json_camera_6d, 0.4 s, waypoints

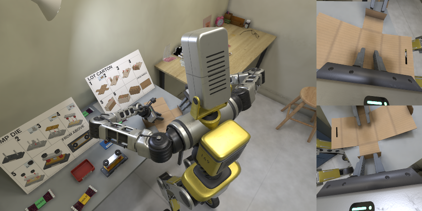R 157 11 1280, -61 71 35, -41 -67 62, 26. L 15 73 1254, 66 25 71, 41 67 -62, 25. Base. Camera 991, -1 -68 -74
{"right": {"position": [0.157, 0.011, 1.280], "rotation": [-0.675, -0.233, -0.700, -0.413, -0.667, 0.620], "gripper": 0.026}, "left": {"position": [0.015, 0.073, 1.254], "rotation": [0.629, -0.700, -0.338, 0.409, 0.668, -0.622], "gripper": 0.025}, "base": [0.000, 0.000, 0.000]}

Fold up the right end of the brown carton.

{"right": {"position": [0.165, 0.015, 1.290], "rotation": [-0.876, 0.099, -0.473, -0.411, -0.667, 0.621], "gripper": 0.026}, "left": {"position": [0.015, 0.075, 1.257], "rotation": [0.632, -0.699, -0.334, 0.409, 0.667, -0.623], "gripper": 0.026}, "base": [0.000, 0.000, 0.000]}
